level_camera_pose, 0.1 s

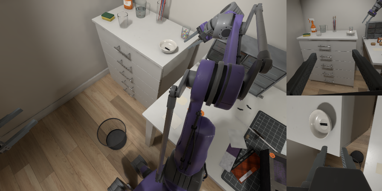R 250 480 644, -40 83 39, 53 55 -64, 31. L -425 452 195, 52 7 85, 86 -3 -52, 80. Camera 1477, 0 84 54, 100 0 0
R563620411460583539553555436031 L394613299552507585586497448080

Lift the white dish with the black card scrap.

R561622419470587538565548442031
